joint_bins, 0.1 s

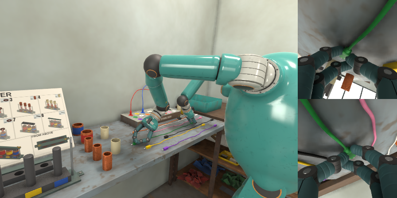R joints 106 14 -127 80 100 -81 105, 437 -154 19, 3 -68 -73, 90 -29 32, 0, tips 0 -6 142, 12 13 147, -12 -3 141. L joints 94 48 -118 98 -110 85 -80, 442 349 17, 6 69 -72, -90 -27 -33, 0, tips 0 6 142, 12 -13 146, -12 3 142. Torso joints 482. Base. Camera -166 860 411, 71 -67 -21, -68 -73 5

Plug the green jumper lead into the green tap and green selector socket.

132 131 130 132 129 126 128 0 128 127 129 128 128 128 128 128 128 132 131 129 133 130 130 128 0 128 129 129 128 128 128 128 128 128 128 128 128 128
